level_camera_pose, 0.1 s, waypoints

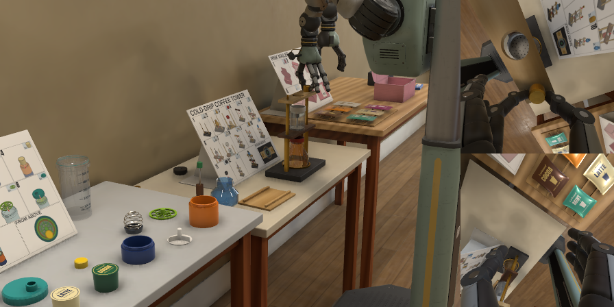R 388 402 2550, 1 100 -1, 99 0 15, 100, tips 0 -59 145, 23 58 147, 0 58 147, -23 57 147. L 278 428 2282, -1 100 -1, -53 0 85, 21, tips 0 20 144, 23 -85 142, 0 -19 146, -23 -88 140. Base. Camera 732, 0 29 96, 100 1 0
R597600888501600499599500515100t500500500i500500500m500500500r500500500 L570607821499600499447500585021t500500500i500500500m500500500r500500500 B500500500

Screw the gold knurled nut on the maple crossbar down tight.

R597600888502600499599498515100i500499500 L569607821499600499490501599007t500477489i500505503m500535481r500503501
